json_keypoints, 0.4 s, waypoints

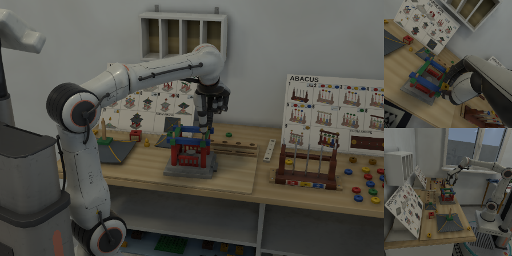R 534 -58 194, 1 0 -100, 93 36 1, 21, tips 21 46 177, 34 88 178, 9 88 178, -14 60 79, -31 59 72. Base. Camera -636 -694 751, 79 46 -39, 51 -86 1
{"arm": {"points": [532.4, -58.1, 314.0, 514.5, -65.4, 193.8, 552.7, -50.5, 194.2], "thumb": [21.0, 46.0, 176.6], "index": [33.5, 88.2, 178.0], "middle": [8.5, 88.3, 178.3], "ring": [-14.1, 60.3, 79.5], "little": [-31.0, 59.1, 71.8]}, "base": [0.0, 0.0, 0.000]}

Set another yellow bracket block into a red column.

{"arm": {"points": [532.0, -58.1, 307.8, 521.1, -62.7, 187.6, 545.7, -53.0, 187.9], "thumb": [22.5, 59.3, 173.3], "index": [32.8, 83.1, 176.5], "middle": [8.3, 82.1, 175.9], "ring": [-14.3, 60.6, 79.3], "little": [-30.2, 58.7, 72.5]}, "base": [-0.3, 0.0, 0.000]}
